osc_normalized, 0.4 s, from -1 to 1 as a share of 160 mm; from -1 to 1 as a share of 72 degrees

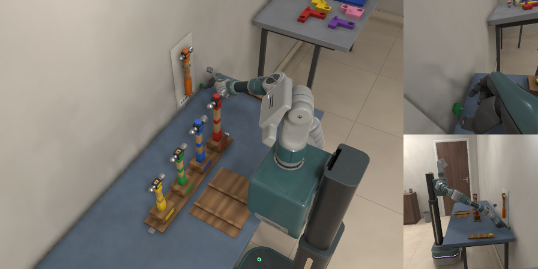R 701 -574 44, 75 1 -66, 2 -100 0, 26, tips 15 18 125, 15 75 125, 6 43 74, -9 40 66, -22 40 59. Base. Camera -132 639 1304, 40 -54 -74, -83 -55 -4

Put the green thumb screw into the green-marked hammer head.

[0.005, -0.003, -0.003, 0.000, 0.000, 0.000, 0.46, 0.000, 0.000, 0.000, 0.000, 0.000, 0.000, 0.000, 0.000, 0.000, 0.000, 0.000, 0.000, 0.000, 0.000, 0.000, 0.000, 0.000, 0.000]
